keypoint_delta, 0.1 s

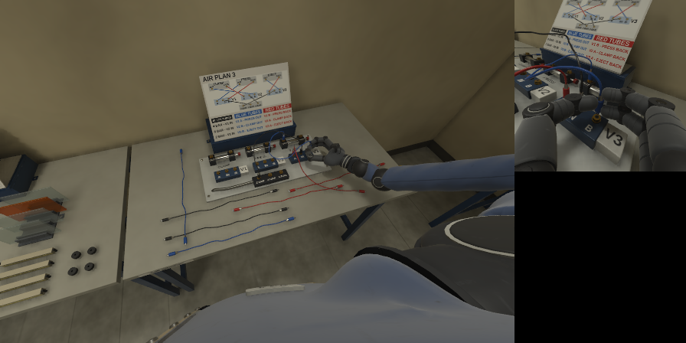R 252 758 720, -70 19 69, 68 -11 73, 4, tips 0 -15 158, 15 11 159, -15 12 160. Base. Head -16 53. Camera 830, 0 80 60, 100 1 0

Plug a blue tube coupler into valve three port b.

R499505500504499504498500497t500509495i500493496m500491495 B500500500 E500500
